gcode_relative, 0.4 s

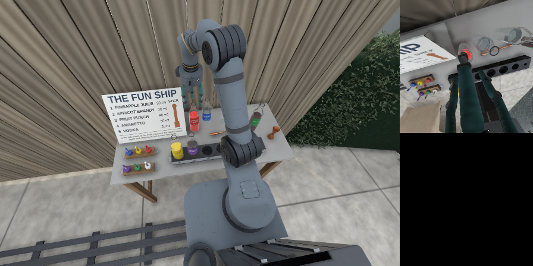R 585 108 250, 0 0 -100, 46 -89 0, 69. Camera 8 158 839, 54 -8 -84, -15 -99 0

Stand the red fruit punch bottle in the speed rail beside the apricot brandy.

G91 G1 X1.7 Y-1.1 Z-28.8 A-0.2 B-0.4 C0.0 S15.2
